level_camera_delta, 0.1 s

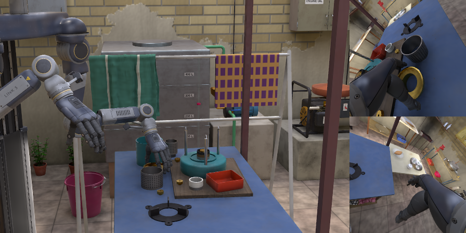R -254 403 1226, 0 100 0, 88 0 -48, 96, tips 15 -12 123, 21 106 124, 4 106 125, -13 107 122, -28 104 102. L -88 700 1813, -1 100 0, -53 -1 85, 96, tips 15 17 121, 21 -107 123, 4 -111 123, -13 -112 119, -28 -109 99. Base. Camera 735, 0 26 97, 100 1 0

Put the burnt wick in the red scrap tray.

R500500500 L500494500t500500500i500496498m500501500r500500500l500499500 B500500500
